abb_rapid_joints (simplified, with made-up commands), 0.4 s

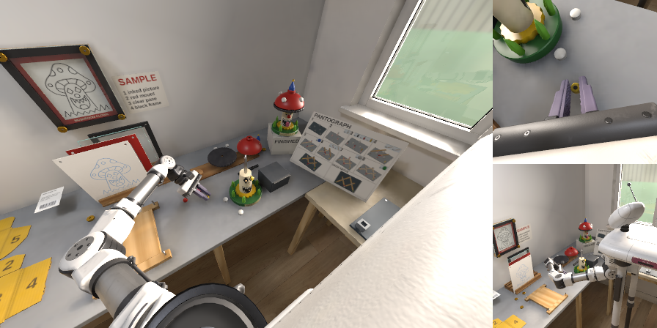R joints -38 74 92 76 61 90 100, 725 -125 796, -49 -49 -72, -69 72 -3, 15. Torso joints 618. Base. Head -31 43. Camera 241 -43 1415, 63 -38 -68, -52 -85 0
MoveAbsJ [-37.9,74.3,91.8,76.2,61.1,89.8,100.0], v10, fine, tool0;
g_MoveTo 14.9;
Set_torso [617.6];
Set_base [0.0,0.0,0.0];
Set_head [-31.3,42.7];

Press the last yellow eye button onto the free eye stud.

MoveAbsJ [-46.0,74.9,89.4,93.6,67.7,79.8,100.9], v200, fine, tool0;
g_MoveTo 0.0;
